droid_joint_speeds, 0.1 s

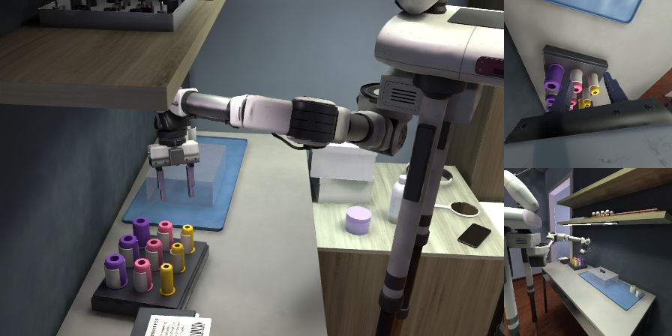R joints -85 112 95 97 78 96 -147, 618 350 932, -21 20 -96, -67 -74 -1, 55. Torso joints 571. Base. Camera -20 1201 1555, 41 -79 -46, -88 -47 3

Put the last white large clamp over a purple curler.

[0.39, -0.02, -0.10, 0.22, 0.13, -0.14, 0.50, 0.50, 0.000, 0.000, 0.000, 0.00]
